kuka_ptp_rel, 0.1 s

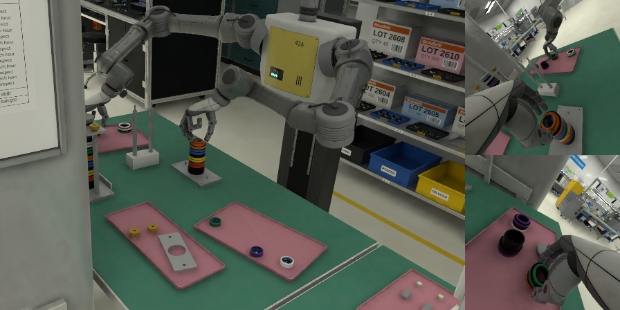R joints 52 80 -70 89 -127 46 -114, 631 -491 30, 0 0 -100, 91 -42 0, 47, tips 13 19 134, 26 81 136, 7 83 135, -11 44 70. L joints 65 41 -73 129 45 -67 52, 514 -36 141, 0 0 -100, -60 80 0, 39, tips 14 -23 134, 26 -78 136, 7 -78 136, -11 -46 61. Torso joints 712. Base. Camera 1483 1000 755, -67 -61 -43, -70 71 9

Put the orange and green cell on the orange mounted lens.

R: PTP_REL {A1 0.00, A2 -0.01, A3 0.01, A4 0.11, A5 -0.09, A6 0.09, A7 0.11}
R: GRIP(31.8)
R: SET_index({index_x -0.1, index_y -1.3, index_z -0.4})
R: SET_ring({ring_x 0.0, ring_y 0.1, ring_z -1.8})
L: PTP_REL {A1 -0.36, A2 1.33, A3 0.71, A4 0.29, A5 -0.19, A6 -0.80, A7 1.42}
L: GRIP(43.6)
L: SET_thumb({thumb_x -0.3, thumb_y -0.9, thumb_z 0.0})
L: SET_ring({ring_x 0.0, ring_y 0.3, ring_z 1.7})
